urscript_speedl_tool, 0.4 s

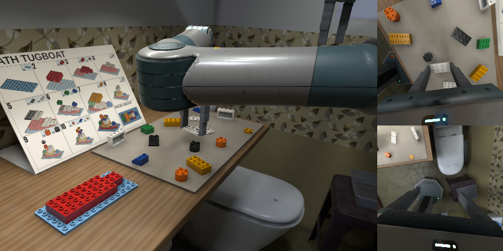R 471 63 956, 0 100 0, 73 0 68, 128. L 31 327 789, 1 100 0, -74 0 67, 63. Camera 385, 2 38 93, 100 -5 0

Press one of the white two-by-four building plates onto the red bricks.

speedl(in_tool([0.000, -0.001, 0.000, 0.00, 0.00, 0.00]), a=5) # right
rq_move(0) # right
speedl(in_tool([0.229, -0.018, -0.004, 0.00, 0.01, -0.10]), a=5) # left
rq_move(151) # left
